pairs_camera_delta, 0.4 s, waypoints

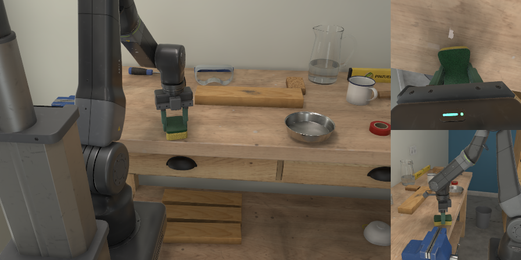R -64 -13 1231, 2 87 50, 98 -11 16, 52. Camera 631, -2 -86 -50

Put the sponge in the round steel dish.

position x=+75 y=-29 z=-22 rotation rx=-0.1 ry=+0.8 rz=+0.4 grip=-1
